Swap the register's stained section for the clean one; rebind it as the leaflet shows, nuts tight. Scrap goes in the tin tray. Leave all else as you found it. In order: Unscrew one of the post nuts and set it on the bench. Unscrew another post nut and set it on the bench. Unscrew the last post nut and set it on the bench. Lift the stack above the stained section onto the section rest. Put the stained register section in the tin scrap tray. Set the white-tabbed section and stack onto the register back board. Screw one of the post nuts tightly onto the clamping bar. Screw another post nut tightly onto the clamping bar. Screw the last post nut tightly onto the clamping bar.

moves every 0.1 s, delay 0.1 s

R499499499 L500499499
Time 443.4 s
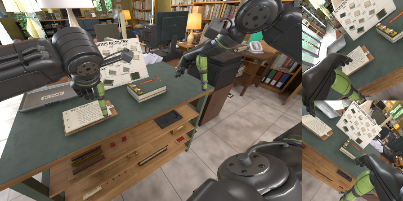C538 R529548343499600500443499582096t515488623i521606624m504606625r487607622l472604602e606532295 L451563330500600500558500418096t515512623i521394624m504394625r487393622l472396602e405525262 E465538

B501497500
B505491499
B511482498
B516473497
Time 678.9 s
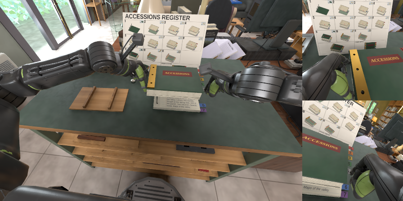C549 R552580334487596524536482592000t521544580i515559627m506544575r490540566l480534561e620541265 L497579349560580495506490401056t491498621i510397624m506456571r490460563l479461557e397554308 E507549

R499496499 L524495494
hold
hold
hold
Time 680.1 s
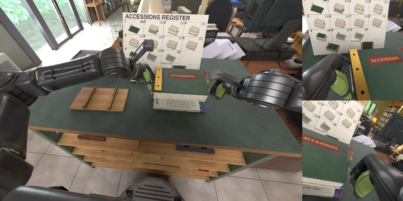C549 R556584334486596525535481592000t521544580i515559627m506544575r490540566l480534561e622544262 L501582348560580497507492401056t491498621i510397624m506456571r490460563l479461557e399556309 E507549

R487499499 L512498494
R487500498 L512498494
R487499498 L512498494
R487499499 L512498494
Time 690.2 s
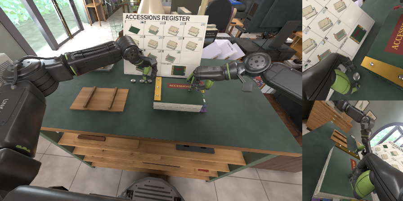C549 R539588346467593512412464532000t521544580i517547624m506544575r490540566l480534561e617556272 L493599377500600500440500420034t515477624i524429626m506429625r490460566l478461560e414552317 E507549

L500508500e500500500
L500504500
hold
L499500499
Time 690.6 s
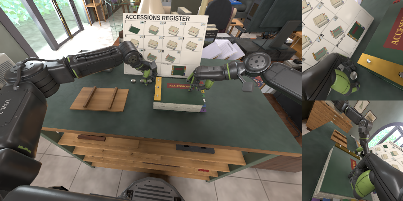C549 R539588346467593512412464532000t521544580i517547624m506544575r490540566l480534561e617556272 L494602377500600500440500420034t515478624i524429626m506429625r490460566l478461560e414552317 E507549

hold
Lt500495500i500506500m500505500
hold
Li500506500m500505500
Lt500496500i500506500m500505500
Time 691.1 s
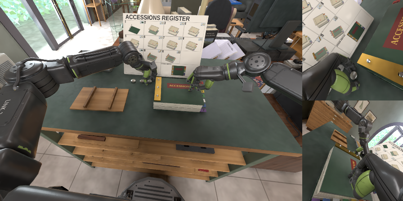C549 R539588346467593512412464532000t521544580i517547624m506544575r490540566l480534561e617556272 L493602376500600500440500420025t515473624i524434626m506433625r490460566l478461560e414552317 E507549

Lt500496500i500506500m500505500
Lt500496500i500507500m500505500
Lt500499499i500503499m500501499
Lt500492498i499505498m500503498r500500499l501500499
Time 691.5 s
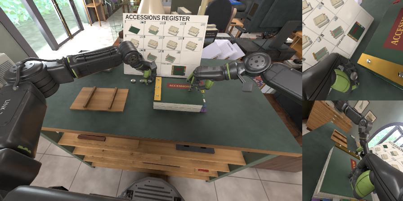C549 R539588346467593512412464532000t521544580i517547624m506544575r490540566l480534561e617556272 L493602377500600501440501420020t515472625i524438627m506437626r490460566l478461560e414552317 E507549

Lt501485496i498507497m500506497r500500497l501500497
Lt502482495i498508497m500508497
Lr500500497l501500497
Li499509497m499508497r500500497l501500497
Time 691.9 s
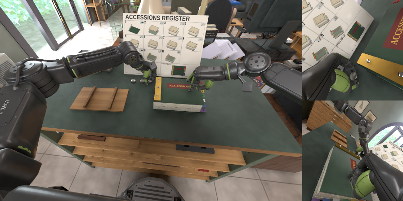C549 R539588346467593512412464532000t521544580i517547624m506544575r490540566l480534561e617557272 L493602376500600500440500420017t515470624i524439625m506438625r490460563l479461557e414552317 E507549

hold
L500499500r500500497l500500498
L500497500m500508497r500500497l500500498
L500488500500498500500
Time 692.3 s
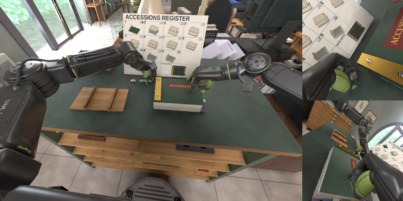C549 R539588346467593512412464532000t521544580i517547624m506544575r490540566l480534561e617556272 L493602376500600500440500420016t515469624i524440625m505438625r490460560l479461554e414552317 E507549

L500477499500493500500r500499498l500499498
L499471493500481500500
R500510499 L498469488500469500500
L497470486500461500500t501484495r500499499l500499499
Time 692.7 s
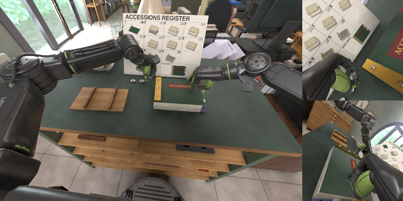C549 R539588346467593512412464532000t521544580i517547624m506544575r490540566l480534561e617556272 L493594375500600500451500413016t515469624i524440625m506438625r490460558l479460552e414548317 E507549

L498473486500458501500e522476505
L500477486500458501500e529477506
L504480486500458501500r499499499l500499499e536481506
L510488488499457500500e545487506
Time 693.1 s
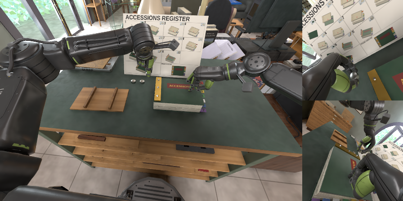C549 R539589346467593512412464531000t521544580i517547624m506544575r490540566l480534561e617557272 L493582369501600501517500401016t515469624i524440625m506438625r490459557l478459551e426537319 E507549

L517495489499458501500e555483503
L523500490499458501500e562478498
L524503491500460501500e561486494
L517507494500467501500e549501495
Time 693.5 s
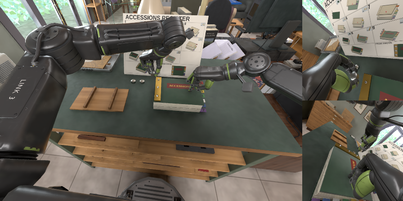C549 R539589346467593512412464531000t521544580i517547624m506544575r490540566l480534561e617557272 L501580364500600500572500430016t515469624i524440625m506438625r490458556l478458551e450530319 E507549

R499510499 L509511497500476500500
L503509499500487500500
hold
hold
